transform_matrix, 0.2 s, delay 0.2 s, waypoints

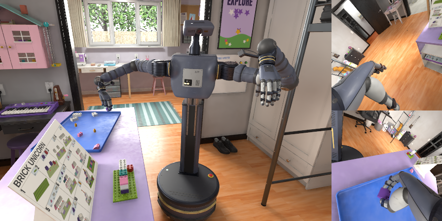R 78 -626 88, 0 0 -100, 66 75 -1, 26, tips 15 26 124, 23 67 125, 6 67 125, -10 42 56, -22 42 51. L 525 309 373, 0 0 -100, -100 0 0, 96, tips 15 12 123, 21 -106 124, 4 -106 125, -13 -107 122, -28 -104 102. Base. Camera 1354 74 614, -91 -18 -36, -20 98 0
right matrix: -0.753 0.658 -0.003 0.078 0.658 0.753 -0.005 -0.626 -0.001 -0.005 -1.000 0.088; gripper: 0.026; thumb: 0.015 0.026 0.124; index: 0.023 0.067 0.125; middle: 0.006 0.067 0.125; ring: -0.010 0.042 0.056; little: -0.022 0.042 0.051
left matrix: 0.000 -1.000 0.000 0.525 -1.000 0.000 0.000 0.309 0.000 0.000 -1.000 0.373; gripper: 0.096; thumb: 0.015 0.012 0.123; index: 0.021 -0.106 0.124; middle: 0.004 -0.106 0.125; ring: -0.013 -0.107 0.122; little: -0.028 -0.104 0.102
base: 0.000 0.000 0.000

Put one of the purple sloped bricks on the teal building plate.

right matrix: -0.613 0.790 -0.005 0.205 0.790 0.613 -0.005 -0.549 -0.001 -0.007 -1.000 0.107; gripper: 0.011; thumb: 0.017 0.051 0.116; index: 0.022 0.053 0.121; middle: 0.005 0.054 0.120; ring: -0.011 0.042 0.056
left matrix: 0.000 -1.000 0.000 0.526 -1.000 0.000 -0.001 0.308 0.001 0.000 -1.000 0.372
